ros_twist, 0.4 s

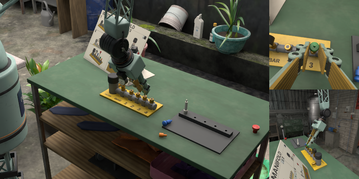R 669 -29 111, 45 31 -83, 57 -82 0, 24. Base. Camera 217 -1399 976, 25 82 -52, 96 -29 1

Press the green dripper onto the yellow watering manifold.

twist: {linear: {x: -0.001, y: -0.002, z: -0.027}, angular: {x: 0.00, y: 0.00, z: 0.00}}
gripper: {position: 0.000}
cmd_vel: {linear: {x: 0.000, y: 0.000}, angular: {z: 0.000}}
